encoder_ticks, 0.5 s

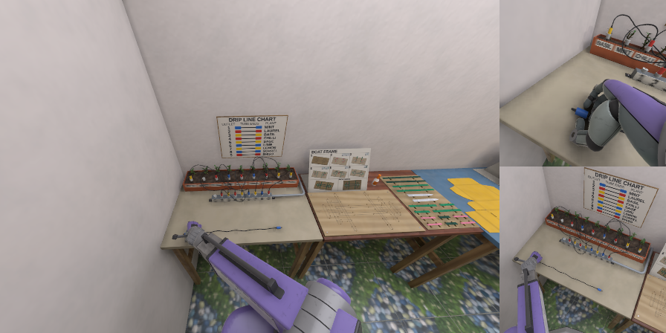R joints -37 65 73 -25 -24 71, 574 387 -3, 5 42 -91, 99 -11 1, 9, tips 18 28 104, 18 68 105, 6 36 87, -8 32 78, -18 32 71. Torso joints 704. Base. Camera 38 153 893, 74 -17 -64, -23 -97 0
1629,2790,73,1767,1774,2850,9,18,28,104,18,68,105,6,36,87,-8,32,78,-18,32,71,704,0,0,2048

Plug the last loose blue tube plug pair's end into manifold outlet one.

1628,2786,75,1764,1774,2855,2,18,33,104,18,62,104,6,36,87,-8,31,78,-18,32,71,704,0,0,2048
